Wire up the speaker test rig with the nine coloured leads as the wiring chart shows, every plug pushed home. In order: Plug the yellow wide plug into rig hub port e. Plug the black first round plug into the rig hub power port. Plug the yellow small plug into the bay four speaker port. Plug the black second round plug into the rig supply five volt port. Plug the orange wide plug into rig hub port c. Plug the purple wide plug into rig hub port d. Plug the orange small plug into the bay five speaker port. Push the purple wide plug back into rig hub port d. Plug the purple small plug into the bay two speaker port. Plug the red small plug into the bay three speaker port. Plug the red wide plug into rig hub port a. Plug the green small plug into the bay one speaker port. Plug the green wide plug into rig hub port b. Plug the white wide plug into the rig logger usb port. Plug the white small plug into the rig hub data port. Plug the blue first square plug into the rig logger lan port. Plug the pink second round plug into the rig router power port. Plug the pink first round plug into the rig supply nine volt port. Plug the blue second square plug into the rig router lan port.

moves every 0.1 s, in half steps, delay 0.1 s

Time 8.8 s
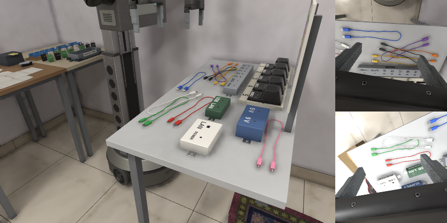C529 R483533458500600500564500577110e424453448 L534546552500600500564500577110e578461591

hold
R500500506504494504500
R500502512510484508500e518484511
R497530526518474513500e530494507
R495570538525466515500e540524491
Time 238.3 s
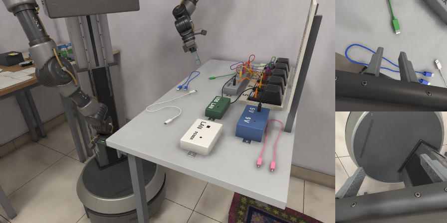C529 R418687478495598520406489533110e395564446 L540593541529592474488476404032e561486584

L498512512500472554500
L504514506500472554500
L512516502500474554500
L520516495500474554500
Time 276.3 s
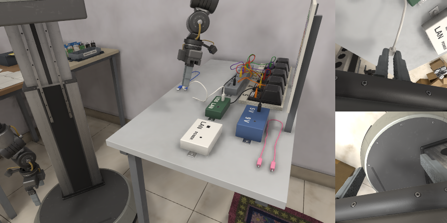C529 R348700426499600499466500594110e335570414 L518579446485597481511483402012e534473507

L585466595497518460500
L587468595497518460500
L587474595497518460500
L589476595497518460500
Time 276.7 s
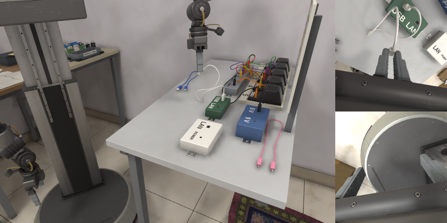C529 R348700426500600499466500594110e336569415 L535573465510598480493481402012e529451512

L589478593497518460500
L589480591496518458500
L591486591496518456500
L593492591498518454500
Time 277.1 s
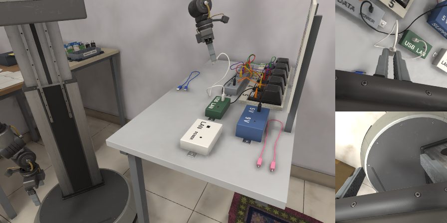C529 R348700426500600499466500594110e336569415 L552569483533591476476483404012e524444516

L597504588498520452500
L595520579496522450500
L592546563496522450500
L581570541498522452500
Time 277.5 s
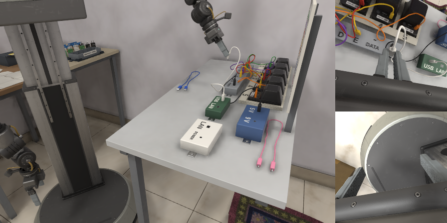C529 R348700426500600499466500594110e336569415 L570572500556576468458492409012e527457518

L562590514497516462500
L542594494497510476500
L524584487
L512564486
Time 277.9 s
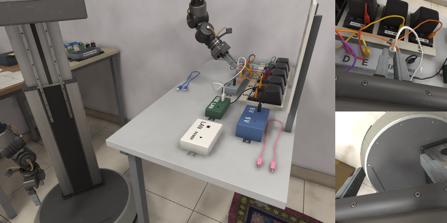C529 R348700426499600499466500594110e336569415 L580589501566564461450500414012e531485513

L504538492
hold
hold
L498500498500500500500
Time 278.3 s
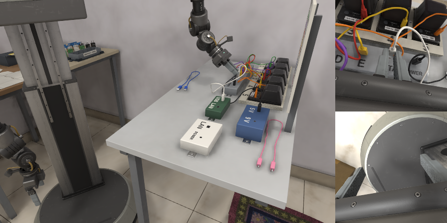C529 R348700426500600499466500594110e336569415 L581594501567564462450500413012e531490511

hold
hold
L500502500498500498500
L500506502498500496500
L498510502496500496500
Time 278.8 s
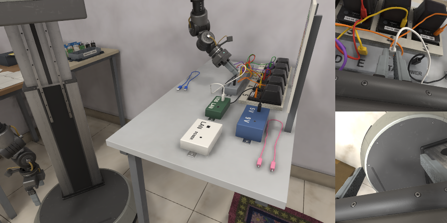C529 R348700426500600499466500594110e336569415 L581594500567564462450500413012e531490511

L498510502498500496500
L498512500
L500512500
L500512500
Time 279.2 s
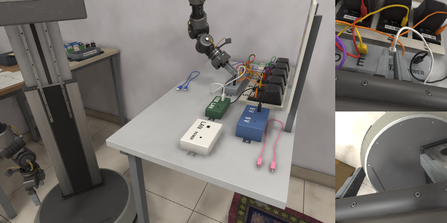C529 R348700426500600499466500594110e336569415 L581596501568562461450500413012e530495510

L500512500
L498512500
L500514500
L500516500
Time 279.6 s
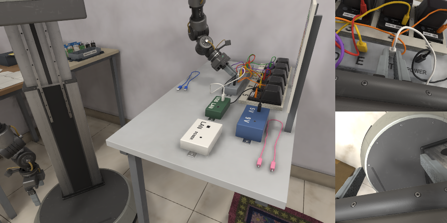C529 R348700426500600499466501594110e336569415 L581598501569561461450500413012e530497510

L500520498
L500524500
L500526500
L500526500
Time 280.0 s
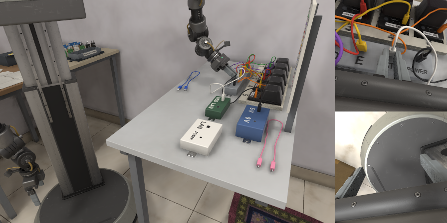C529 R348700426500600499466500594110e336569415 L581599501569560460450500413012e529500509

L500528500
L500534500
L502506500502500504500
hold
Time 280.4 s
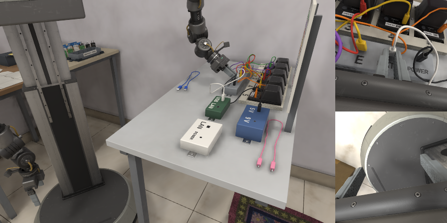C529 R347700426500600499466501594110e336569415 L581599501571558460450500413012e529501509

hold
hold
hold
hold
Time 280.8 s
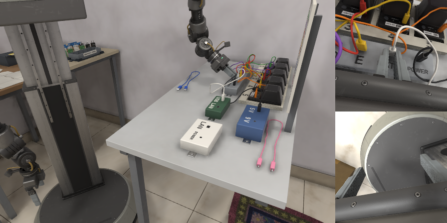C529 R348700426500600499466500594110e336569415 L581599501569560460450500413012e529499510

L500504498502500504500
L500502498
hold
hold
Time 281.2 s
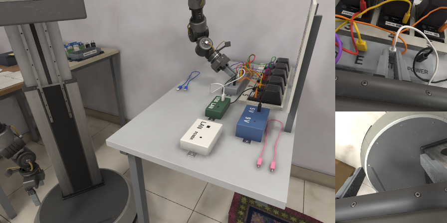C529 R348700426500600499466500594110e336569415 L581599501569561461450500413012e530498510

L500500500500500500500
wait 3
L500500500500500500510
hold
hold
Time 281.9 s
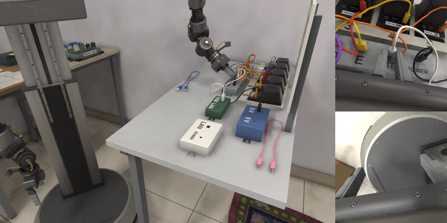C529 R348700426500600499466500594110e336569415 L581599501569561461450500413021e530498510

hold
L500498500
L492478504
L484450507500500502500
L473420515496494508500
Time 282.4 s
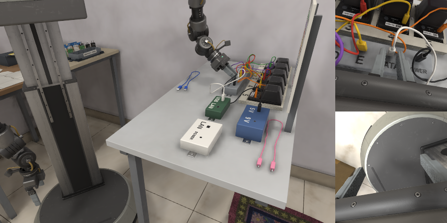C529 R348700426499600499466500594110e336569415 L580595502568562461450500413022e530493511

L463404519491486518500
L453404520487476528500
L447416518485470535500
L443438514481466541500
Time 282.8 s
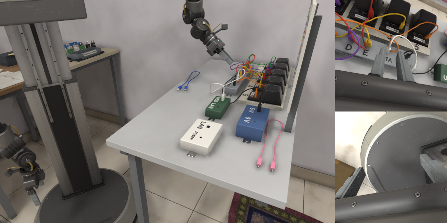C529 R348700426500600499466500594110e336569415 L571577505563569466464487408022e530469516

L442460512480464543500
L442482508480464545500
L442496504480462545500
L442508502480462545500
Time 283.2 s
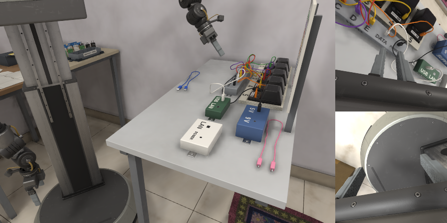C529 R348700426500600499466500594110e336569415 L560572507549581469495468406022e526454517

L440516500480464543500
L440522498480464543500
L440526496480464543500
L442530494480464543500
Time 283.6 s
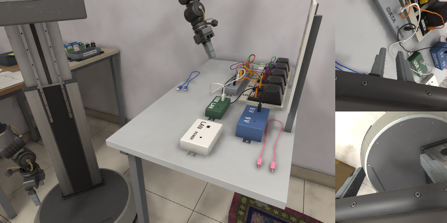C529 R348700426500600499466500594110e336569415 L548576506532589468529458414022e526453517

L442532494482464543500
L444534492482464543500
L444536492480464543500
L446536490481464541500
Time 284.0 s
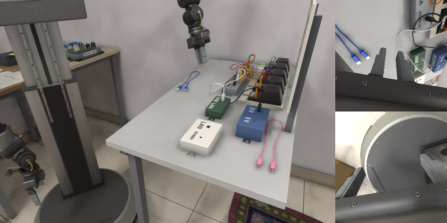C529 R348700426500600499466500594110e336569415 L537582505515591462560461430022e527458517

L448536492481464541500
L452536490483464541500
L456536488480464543500
L460534489480464543500
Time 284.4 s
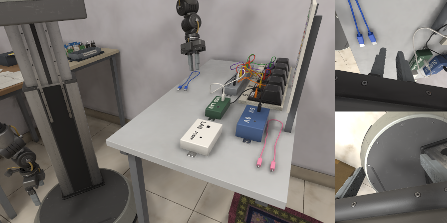C529 R348700426500600499466500594110e336569415 L528589503500587452584474453022e529469517

L464536491480464543500
L472536493483466539500
L478538493483468535500e494596490
L486538496489476526500e488578502
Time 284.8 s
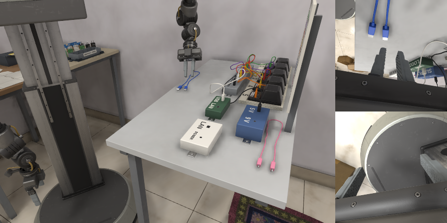C529 R348700426500600499466500594110e335569414 L522597501489579440597495476022e530487514

L490538498493486516500e486564503
Re498500498 L496528498
hold
hold
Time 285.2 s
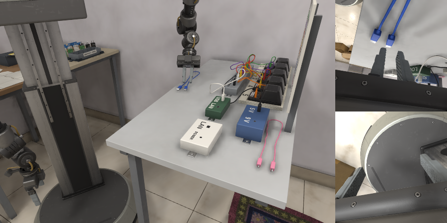C529 R348700426500600499466500594110e336569415 L521602501488576436598501482022e528495514

hold
hold
L494514498500504498503
L488528498500506498500
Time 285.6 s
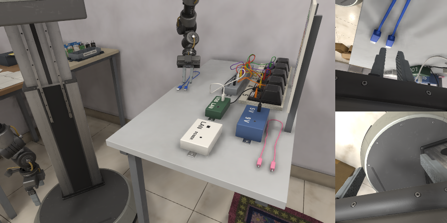C529 R348700426500600499466500594110e335570414 L521602501488576437598501482022e528495514

L490534496
L496528500
L498518500
hold
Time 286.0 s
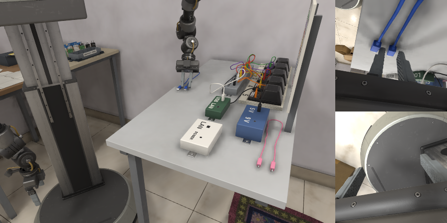C529 R348700426500600499466500594110e335570414 L520608500487576437598500479025e526502514

hold
L500500498500500500476
hold
hold
hold
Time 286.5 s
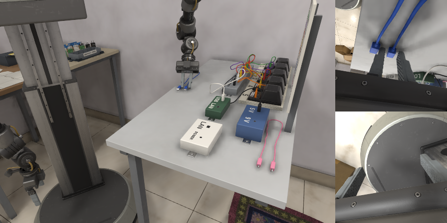C529 R348700426500600499466500594110e335570414 L520609500487576437598500479025e526502514

hold
hold
hold
hold
hold
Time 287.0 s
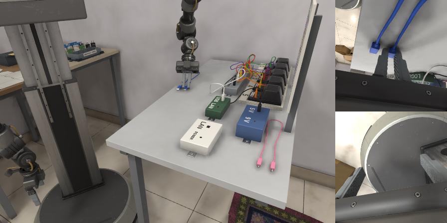C529 R348700426500600499466500594110e335570414 L520609500487576437598500479013e526502514

hold
L500478502500508488500
L502456500501514476500
L504446496501522462500
L504452486502528454500
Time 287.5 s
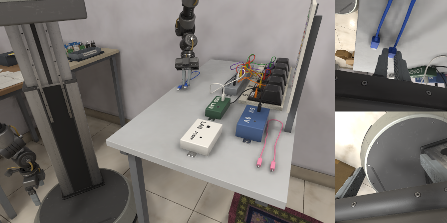C529 R348700426500600499466500594110e335570414 L520602500493578438595486471013e529493514

L505458480502528448500
L507460472504526446500
L507460458508522444500
L508456442514520442500
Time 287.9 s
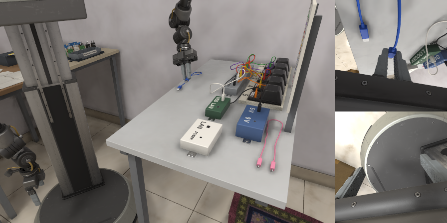C529 R348700426499600499466500594110e335570414 L521594495511580441578456455013e530484515

L507454422520516445500
L507452406524516449500
L506456398524522451500
L506460400522532453500
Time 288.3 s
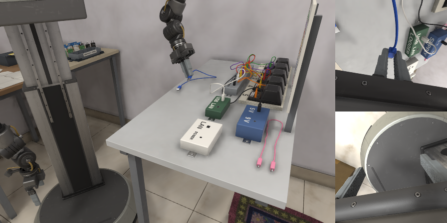C529 R348700426500600499466500594110e335570414 L523585478533580451552441439013e531477514

L505468410518540457500
L507474418513544458500
L513478422509544458500
L519482423512542456500
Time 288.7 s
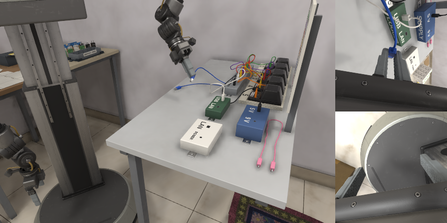C529 R348700426500600499466500594110e335570414 L524580461542575448515438423013e531480513

L531488419518534455500
L543494419528526453500
L555502428536516455500
L560510438542512457500
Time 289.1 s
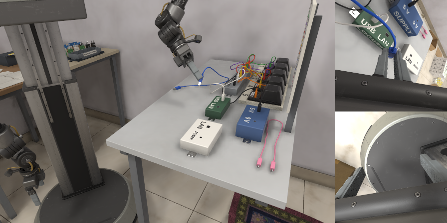C529 R348700426500600499466500594110e335570414 L532579446554569452482453413013e532489509

L556520450543516460500
L545528462541524463500
L535536475537528467500
L527542483531530471500
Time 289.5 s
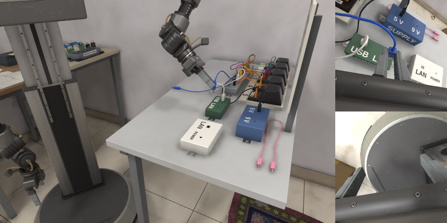C529 R348700426500600499466500594110e335570414 L542584438565566462461486409013e533499502

L518546489523522481500
L514544493512514490500
L508528496506506496500
hold
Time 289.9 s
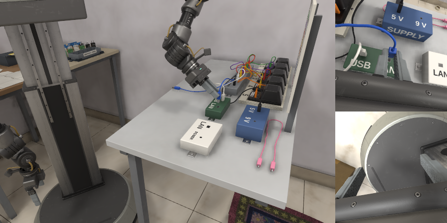C529 R348700426500600499466500594110e335570414 L545592436567564462451499413013e532504500

hold
hold
hold
L500500500
L498504500498500498500
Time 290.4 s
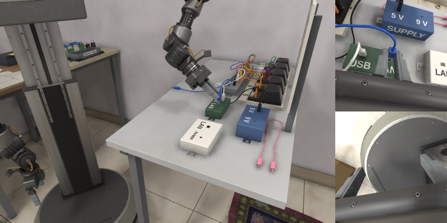C529 R348700426500600499466500594110e335570414 L545592436567564462450500413013e532505500

L496508500498500496500
L496510502498500496500
L498512502
L500512502
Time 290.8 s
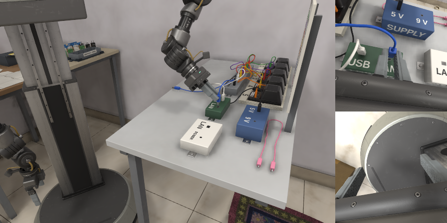C529 R348700426500600499466500594110e335570414 L545594437568562461450500413013e531508499

L500512500
L500512498
L500512498
L500512500
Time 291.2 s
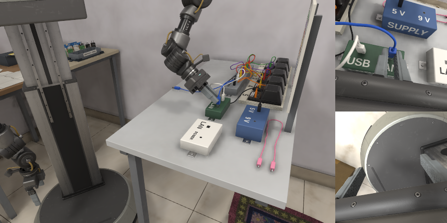C529 R348700426500600499466500594110e335570414 L545596436568562461450500413013e530510498

L500512500
L500516500
L500516500
L500518500
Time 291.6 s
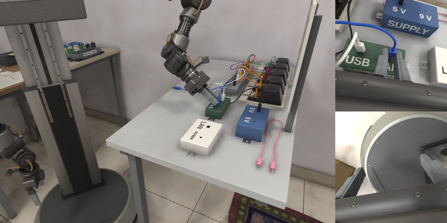C529 R348700426500600499466501594110e335569414 L545598437568562461451500413013e530511498

L500520500
L500524500
L500524500
L502502500500500500500
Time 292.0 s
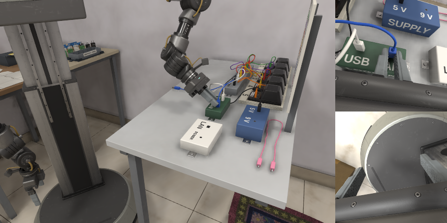C529 R348700426500600499466501594110e335569414 L545599436569561461451500413013e529513497

L502502500502502502500
hold
hold
hold
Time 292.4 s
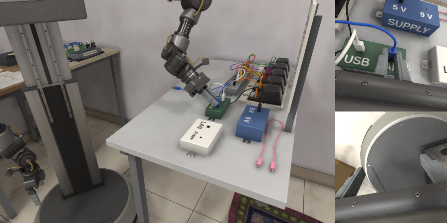C529 R348700426500600499466500594110e335570414 L545599436568562460450500413013e530512498

hold
L500502500
L500500500502500502500
hold
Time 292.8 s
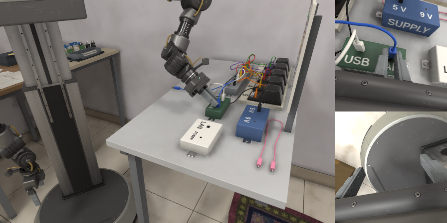C529 R348700426500600499466500594110e335570414 L545599436568562461450500413013e530512498

hold
hold
L500498500500500500510
hold
hold
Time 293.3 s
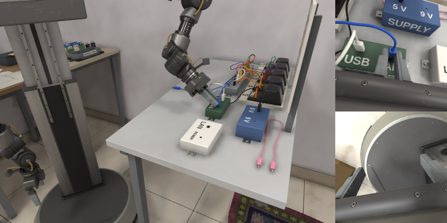C529 R348700426500600499466500594110e335570414 L545599436567563461450500413020e530511498

hold
L494484504
L484456509
L471426515
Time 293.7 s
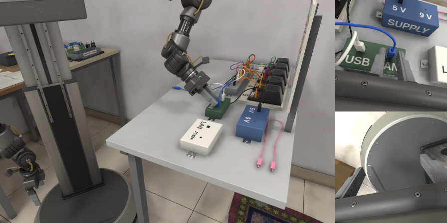C529 R348700426500600499466500594110e335570414 L544597437567563461450500413023e530511498

L463402517e495482528
L465402515e489492536
L474424509498498500500e480506547
L484446503e470518553
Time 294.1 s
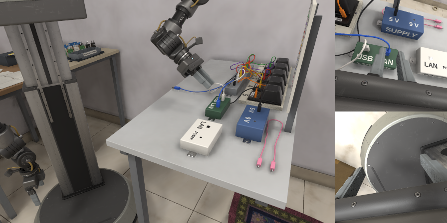C529 R348700426500600499466500594110e335569415 L537578440567563461450499413023e529507506

L488454502498496500500e462530559
L488452502498496502500e450536562
L490456502498494502510e450544554
L494466498496492504500e455542538
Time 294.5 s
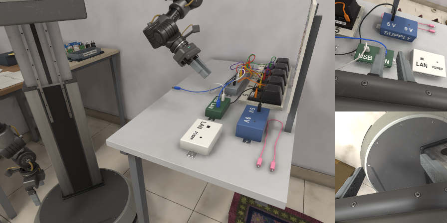C529 R348700426500600499466501594110e336569415 L534569440567564462452498412023e520513516

Re498500498 L498476492496490506500e455550524
L500480490496490506500e443570520
Re496502494 L497482486494492508500e417592519
L491480476492492508500e369628521
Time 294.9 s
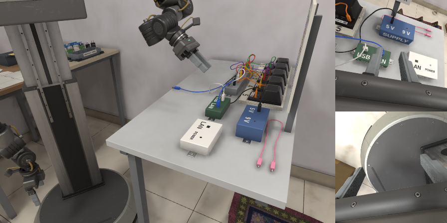C529 R348700426500600499466500594110e336569415 L534564438566566464458493410033e509525520

Re496502496 L496478488494490508500e321646512
L502474498494488506500e311644479
L502478504496488506500e330624442
L501478484492482514500e387594416
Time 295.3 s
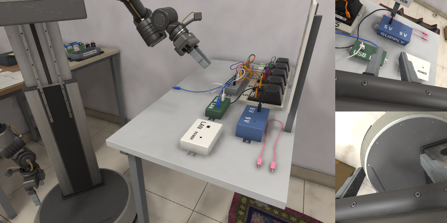C529 R348700427500600499466500594110e335570414 L534560436565568466465487407033e476552517

L505476466487472524500e457562402
Re502500502 L512474450483462529500e526536399
L518480439479458533500
L520488431479456535500
